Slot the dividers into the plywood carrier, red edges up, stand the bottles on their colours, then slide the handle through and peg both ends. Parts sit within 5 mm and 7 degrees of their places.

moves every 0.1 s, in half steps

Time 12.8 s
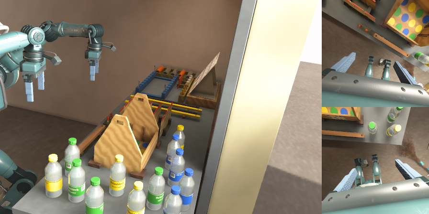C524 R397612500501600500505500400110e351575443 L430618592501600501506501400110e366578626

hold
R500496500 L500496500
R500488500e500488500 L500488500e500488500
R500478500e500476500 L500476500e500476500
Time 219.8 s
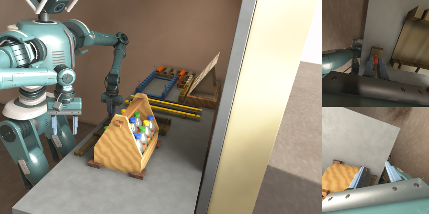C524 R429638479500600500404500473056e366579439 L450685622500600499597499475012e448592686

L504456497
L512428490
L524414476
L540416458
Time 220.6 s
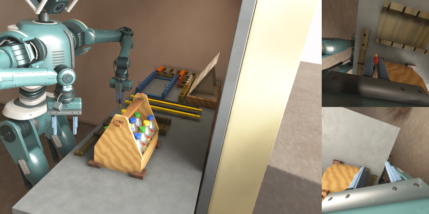C524 R429638479500600500404500473056e366579439 L462657608500600500597499475012e458581678

L532438410e557466419
L523440406e551464412
L519442404e544470408
L515444404e535470412
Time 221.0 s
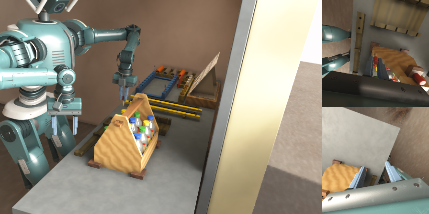C524 R429638479500600500404500473056e366579439 L469642586501600500597499475012e469574659

L512444405
L509444403
L507444402
L505446401
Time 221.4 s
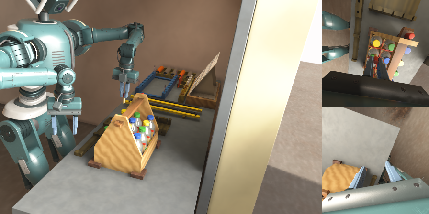C524 R429638479500600500404500473056e366579439 L471630565501600500597499475012e474568639

L505446401
L505446401499500497500
L504448398
L503452397
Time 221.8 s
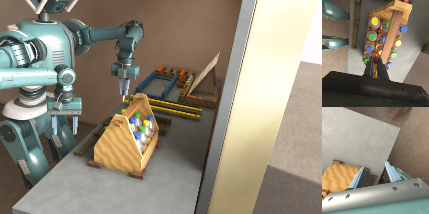C524 R429638479500600500404500473056e366579439 L473618543502600501597499475012e473563617

L501458396
L503466393
L504486394
L504512398
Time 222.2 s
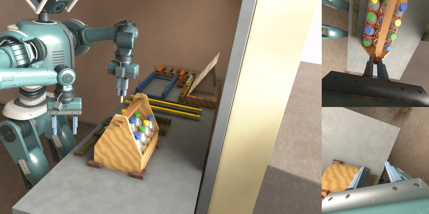C524 R429638479500600500404500473056e366579439 L473611520502600501597499475012e466561594

L504538420
L503556456
L504556484
L504542497
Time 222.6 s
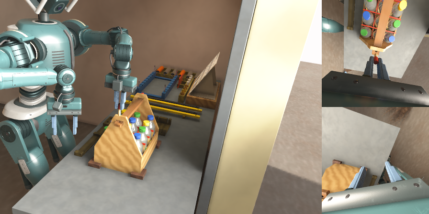C524 R429638479500600500404500473056e366579439 L474620509502600500597498475012e460568582

L501524498
hold
hold
hold
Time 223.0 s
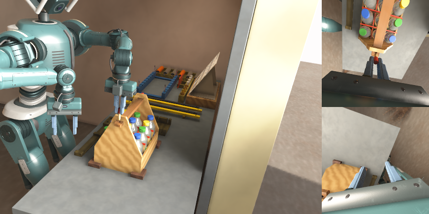C524 R429638479500600500404500473056e366579439 L474623508502600500597498475012e460569582

L503506504499500502500
L502512505
L502516505
L501516503
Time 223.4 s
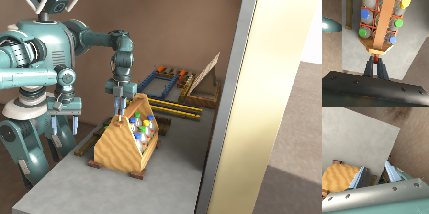C524 R429638479500600500404500473056e366579439 L474626509501600500597499475012e461571583

L500518500
L500520500
L500524500
L500526500
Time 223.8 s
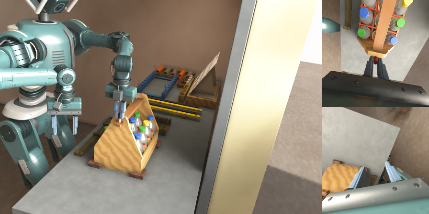C524 R429638479500600500404500473056e366579439 L474630509501600500597499475012e462573583

L500524500
L500520500
hold
hold
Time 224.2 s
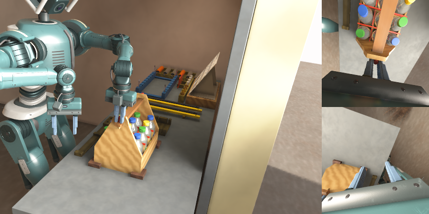C524 R429638479500600500404500473056e366579439 L474634509501600500597499475012e462575583

hold
L498502499500500500538
hold
hold
hold
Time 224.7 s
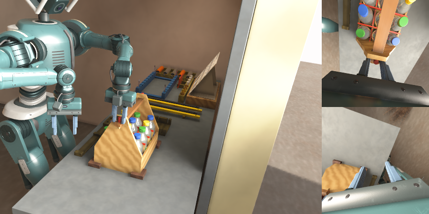C524 R429638479500600500404500473056e366579439 L474634509501600500597499475032e462575583

hold
hold
hold
hold
L502492501
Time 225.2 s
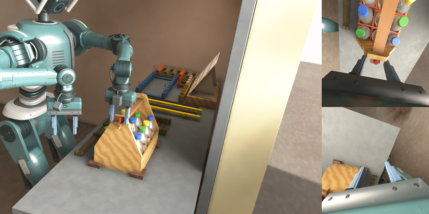C524 R429638479500600500404500473056e366579439 L474634509501600500597499475050e462575583

L502480501
L501462503
L499442506
L494428520
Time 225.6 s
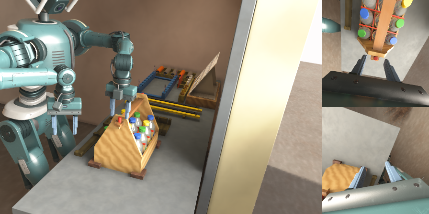C524 R429638479500600500404500473056e366579439 L474628510501600500597499475050e462571584

L489424542
L485436562
L482452581e531458582
L477472583
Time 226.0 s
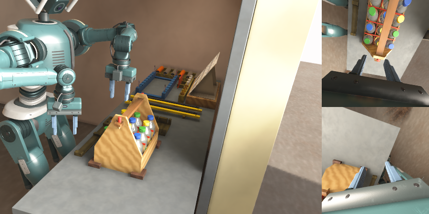C524 R429638479500600500404500473056e365579439 L471612522502600499597498475050e467561597

L473494576
L473512563
L479524552
L486526540
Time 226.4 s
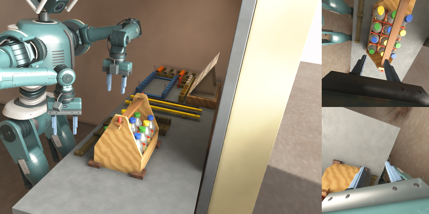C524 R429638479500600500404500473056e365579439 L465614537502600499597498475050e472560611

L490518527
L494510515
hold
hold
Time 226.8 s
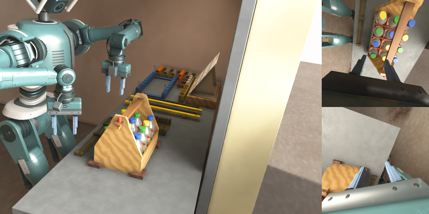C524 R429638479500600500404500473056e366579439 L464616541502600500597498475050e473561614

hold
hold
hold
hold
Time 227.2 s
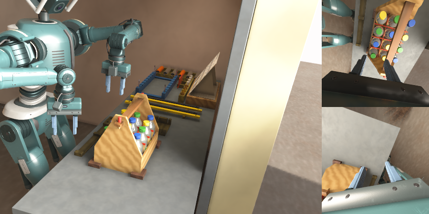C524 R429638479500600500404500473056e366579439 L464616540501600500597499475050e473561614

hold
hold
hold
hold
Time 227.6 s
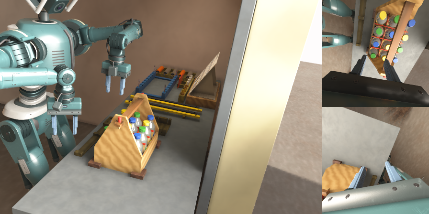C524 R429638479500600500404500473056e366579439 L464616540501600500597499475050e473561614

done
